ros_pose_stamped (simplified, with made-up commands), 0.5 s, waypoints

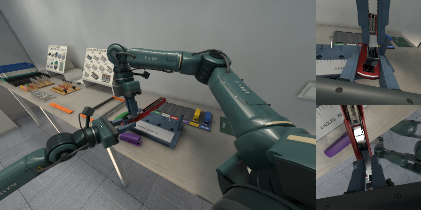R 447 -121 1084, -28 1 -96, -93 -26 27, 12. L 440 -102 1044, 25 -95 -20, -97 -25 0, 34. Base. Camera 107 -44 1340, 72 -41 -55, -49 -87 0
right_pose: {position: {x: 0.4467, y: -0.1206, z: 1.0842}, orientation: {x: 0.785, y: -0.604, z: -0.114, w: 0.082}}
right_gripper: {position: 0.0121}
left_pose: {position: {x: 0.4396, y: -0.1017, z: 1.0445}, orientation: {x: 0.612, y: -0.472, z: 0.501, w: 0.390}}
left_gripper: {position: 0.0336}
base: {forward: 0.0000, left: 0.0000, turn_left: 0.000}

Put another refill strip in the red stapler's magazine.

right_pose: {position: {x: 0.4487, y: -0.1188, z: 1.0815}, orientation: {x: 0.790, y: -0.606, z: -0.087, w: 0.041}}
right_gripper: {position: 0.0073}
left_pose: {position: {x: 0.4394, y: -0.1016, z: 1.0450}, orientation: {x: 0.611, y: -0.471, z: 0.502, w: 0.391}}
left_gripper: {position: 0.0196}
base: {forward: -0.0002, left: -0.0001, turn_left: 0.000}
